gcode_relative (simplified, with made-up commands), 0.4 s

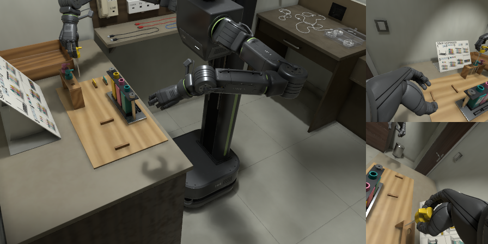R 609 -124 1072, 1 0 -100, 50 87 0, 26, tips 13 19 105, 20 57 106, 5 57 105, -8 34 49, -18 33 44. L 441 296 1059, 0 -65 -76, -100 -1 0, 36, tips 12 -15 104, 20 -63 106, 5 -63 106, -9 -34 56, -18 -33 50. Base. Camera 818 1045 1698, -41 -63 -66, -86 51 4

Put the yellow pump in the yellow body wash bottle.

T1 G91 G1 X-87.2 Y28.0 Z12.1 A-0.2 B-0.3 C0.4 S10.7
T1 M100 (thumb) 0.5 6.2 -2.6
T1 M100 (index) 0.3 -2.8 -1.6
T1 M100 (middle) 0.2 -2.8 -1.1
T1 M100 (ring) 0.3 0.8 -0.9
T2 G91 G1 X-0.3 Y-0.1 Z0.2
